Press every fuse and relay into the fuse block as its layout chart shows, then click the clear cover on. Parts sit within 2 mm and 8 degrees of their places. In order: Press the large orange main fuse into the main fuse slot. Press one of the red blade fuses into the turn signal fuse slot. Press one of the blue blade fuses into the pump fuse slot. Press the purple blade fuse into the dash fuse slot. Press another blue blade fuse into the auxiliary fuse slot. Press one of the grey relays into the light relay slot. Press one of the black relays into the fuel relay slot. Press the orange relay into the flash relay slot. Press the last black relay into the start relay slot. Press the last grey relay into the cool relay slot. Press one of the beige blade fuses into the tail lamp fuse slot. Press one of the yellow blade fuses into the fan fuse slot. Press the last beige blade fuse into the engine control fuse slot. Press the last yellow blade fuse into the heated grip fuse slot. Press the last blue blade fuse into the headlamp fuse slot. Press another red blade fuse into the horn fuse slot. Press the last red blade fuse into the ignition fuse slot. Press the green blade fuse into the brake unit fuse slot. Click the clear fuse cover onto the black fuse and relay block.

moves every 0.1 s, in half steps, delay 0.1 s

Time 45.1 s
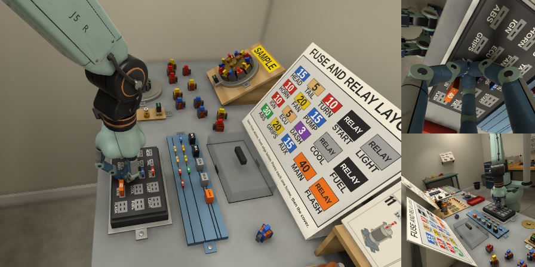C542 R464618345494600499597506523000t500491644i504504643m495504643e438487300

R500506500t500501500i499500500m501500500
R500504500t500498500i501501500m498501500
R500504500t500497500i502501500m497502500
R500504500t500498499m498501500
R500502500
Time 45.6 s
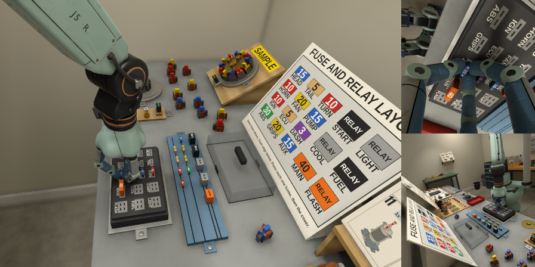C542 R464618345493600499597507523004t500487644i506506643m493506643e438487300

hold
R500498500
R500488500
R500476500
R500472500
